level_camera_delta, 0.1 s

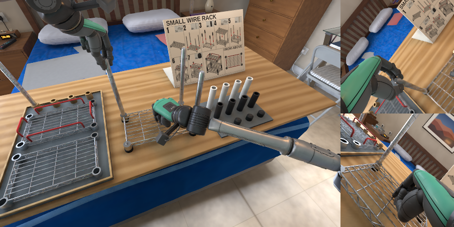R -52 449 389, -25 92 31, -59 -40 70, 0, tips 21 44 80, 17 50 125, 6 44 74, -10 40 66, -22 38 60. L -193 236 422, 0 100 -1, -6 -1 -100, 7, tips 15 -36 124, 24 -60 126, 7 -56 125, -10 -40 58, -21 -40 52. Base. Head 6 39. Camera 683, -1 73 68, 100 1 0

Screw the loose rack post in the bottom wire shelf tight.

R502517499498500498500t500500500i501498499m500500500r500500500l500500500 L500501503500553500493t501489496i498508498m500504498r500499499l500500500 B500500500
